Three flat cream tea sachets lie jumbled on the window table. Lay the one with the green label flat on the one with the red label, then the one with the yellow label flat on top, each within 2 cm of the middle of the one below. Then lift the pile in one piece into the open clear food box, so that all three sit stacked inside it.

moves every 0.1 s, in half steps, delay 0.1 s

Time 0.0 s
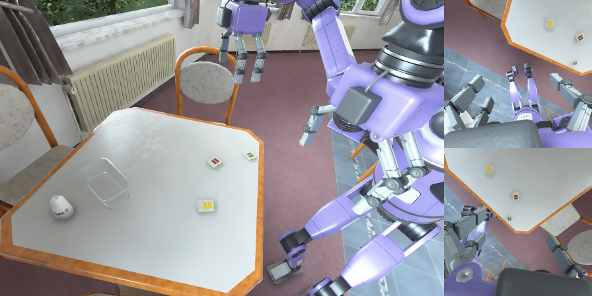C541 R516556397499600500455500589128e579513450 L556558310500600500456500590128e591514235

hold
R500494500 L500494500e489510499
R500482500e501486502 L501482502e473524501
R501468502e499474504 L501468502e465524503
R503454501e497466505 L502456499e466514507
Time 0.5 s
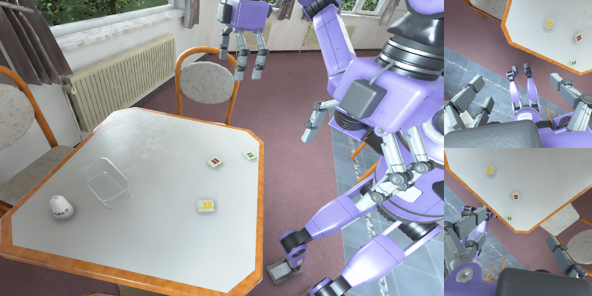C541 R516553397499600500455500590128e579511450 L556555310500600500456500590128e589516235

R502444499e495462504 L502446499498500501500e472502511
R500446500e494464502 L500446500e477494514
R500456500500500500500e497466503 L498456501500500500500e485490511
R500462500e497468503 L498462501e488488508
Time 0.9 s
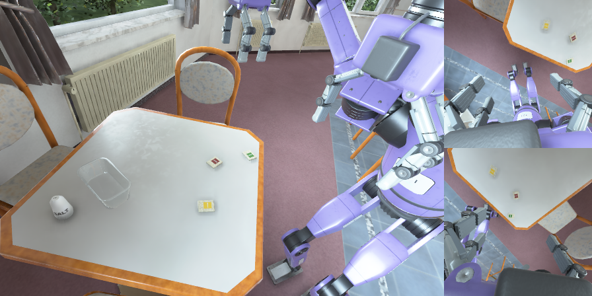C541 R517541397499600500455500589128e578504450 L556543310499600500456500590128e583517238

R499462498e495468504 L500462500e491486509
R497462499e495468504 L500462500e494480508
R498466501e495470504 L500466500e499474504
R498476501e496472506 L499476498e504472501
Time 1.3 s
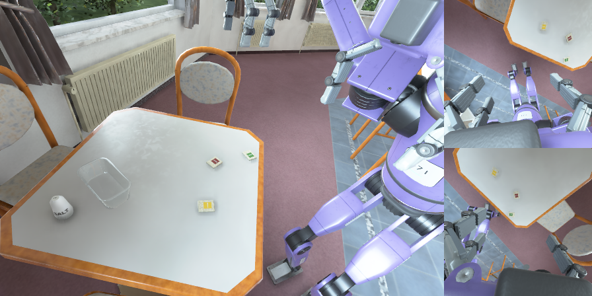C541 R517533397499600500455499590128e577496451 L556535310499600500456500590128e581514239

Re497482505 Le504484499
L498500501
L498502501
hold
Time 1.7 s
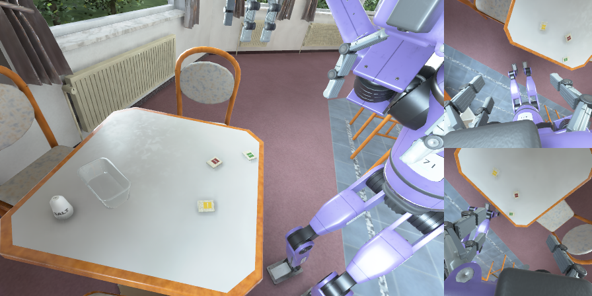C541 R516531397499600500455499589128e576492452 L556533310500600500456500590128e581510239

hold
R506522500500500500460
R513552502500498500460
R522584503500498500460
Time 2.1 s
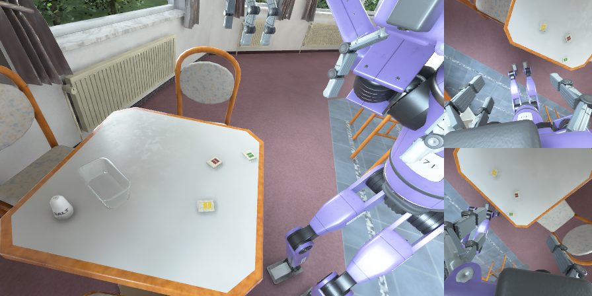C541 R517534397499600500455499589128e577492452 L556533310500600500456500590128e581510239

R528606503500498500500
R530616503500496500460
R531616504500496500467
R531618504
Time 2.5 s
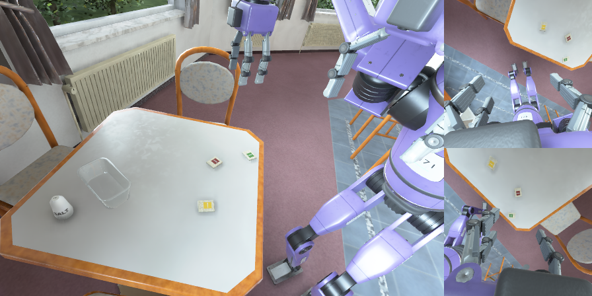C541 R523558398499600501453499588088e585491454 L556533310500600500456500590128e581510239

R531618504
R531616504500498500500
R531616504
R531618504498498501500
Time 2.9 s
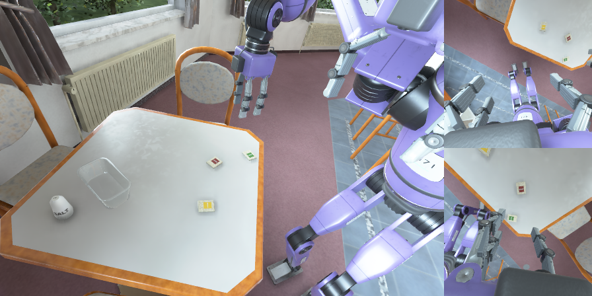C541 R530584399500600501452499588066e585490454 L556533310499600500456500590128e581510239

R531618504498496501500
R530618503500496500500
R530616503500496500500
R528604503500496500500
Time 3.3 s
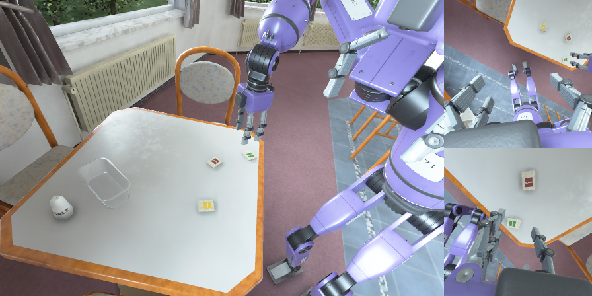C541 R537611399500600500450500586066e576494452 L556533310499600500456500590128e581510239

R524586503500496500500
R515556501
R507528502500498500500
R503510501
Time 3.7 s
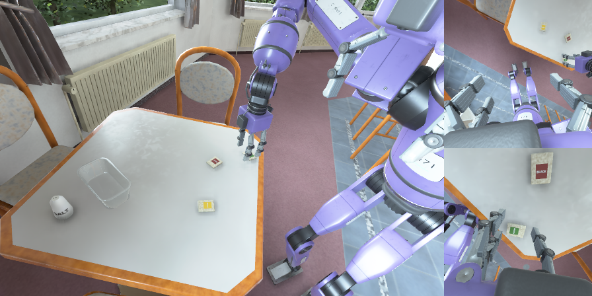C541 R541627400500600500448500585066e565504453 L556533310499600500456500590128e581510239

hold
R500500500
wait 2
R502514499
R504526499
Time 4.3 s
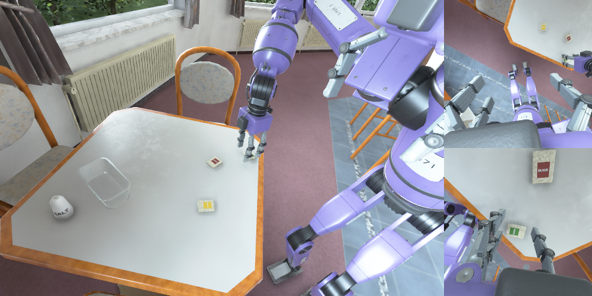C541 R541628400500600500447500585066e564505453 L556533310499600500456500590128e581510239

R504526499
R500518500
R500510500
hold
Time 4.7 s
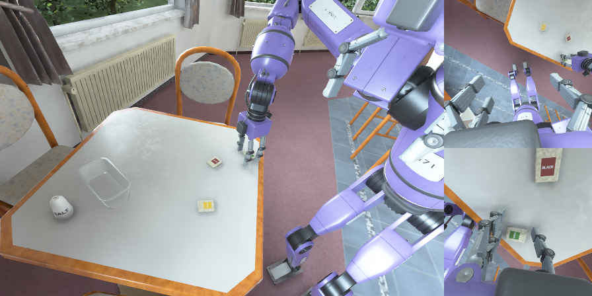C541 R542633399500600500447500585066e561509453 L556533310499600500456500590128e581510239

hold
R500498500500498500476
hold
R500500500
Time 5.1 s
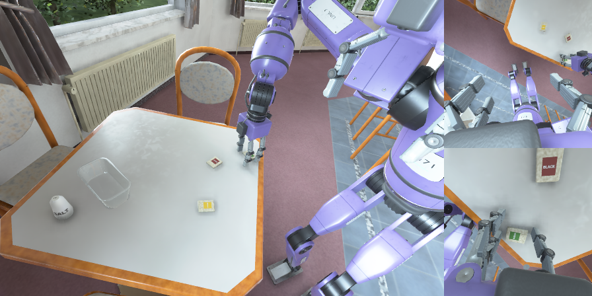C541 R542633399501600500446500584066e561509453 L556533310499600500456500590128e581510239

hold
hold
hold
hold
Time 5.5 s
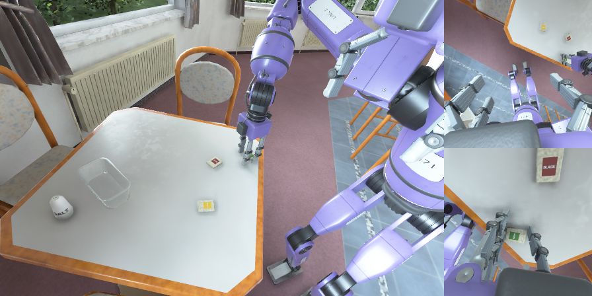C541 R542633399501600500446500584047e561509453 L556533310499600500456500590128e581510239

R500500500500500500493
hold
hold
hold
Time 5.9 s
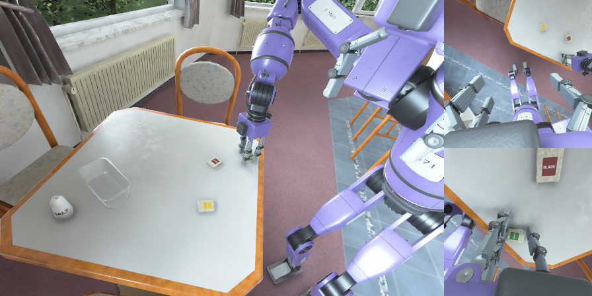C541 R542633399501600500446500584042e561509453 L556533310499600500456500590128e581510239

R498488501500504500490
R496476499500510500490
R489468491501524502504
R480470484500542500500
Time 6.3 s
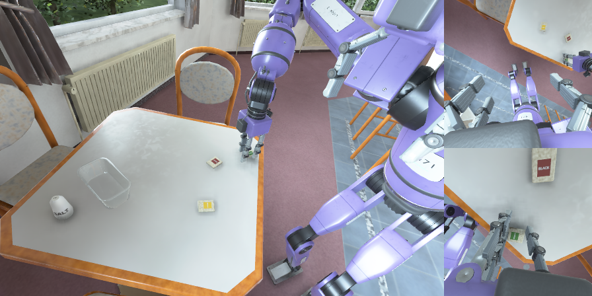C541 R541629399500600500452500587038e563507453 L556533310499600500456500590128e581510239

R467478477500560500500
R456488470500572500500
R451494468500576500500
R451500468500576500500
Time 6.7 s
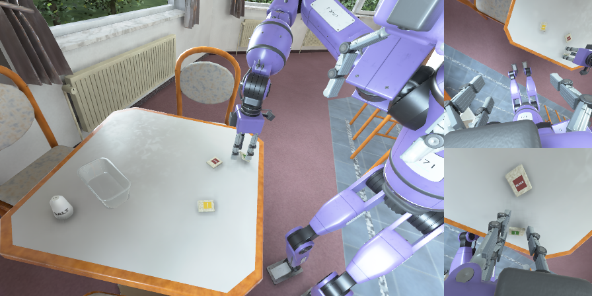C541 R533625394500600500497500600044e561508453 L556533310499600500456500590128e581510239

R451502468500576500497
R453502467500576500500
R461504473501566502500
R470504480501550502500
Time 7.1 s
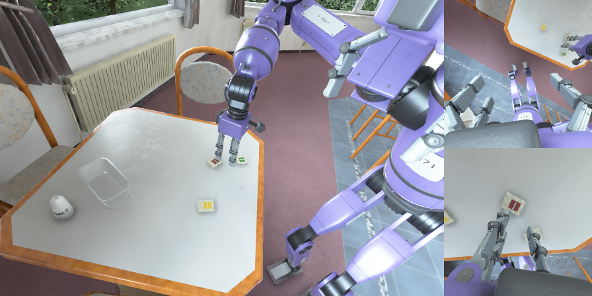C541 R523625387500600500551500586042e554518451 L556533310499600500456500590128e581510239

R481502487500532500500
R489500493500516500500
R497500497500506500500
hold
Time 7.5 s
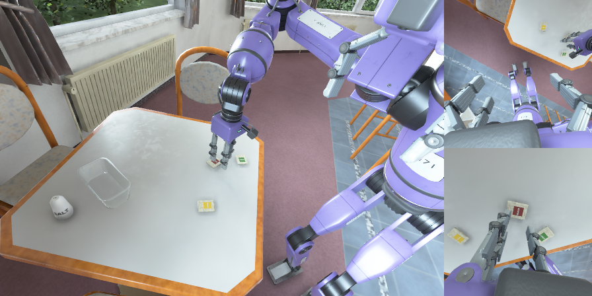C541 R519626385500600500568500573041e551522450 L556533310499600500456500590128e581510239

hold
hold
R500500500500502500500
hold
hold
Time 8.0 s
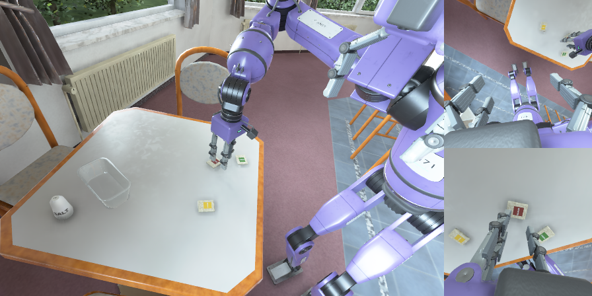C541 R519626385500600500569500572041e551522450 L556533310499600500456500590128e581510239

R506500506500484500525
R515498512500466500500
R525498519498446501500
R535498524498430501500
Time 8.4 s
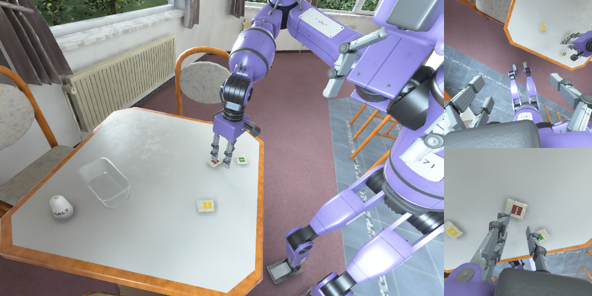C541 R521626386500600500555500583042e552521451 L556533310500600500456500590128e581510239

R539498529500424500500
R537500528500424500500
R531506523500432500500e519480506
R523508518500446500500
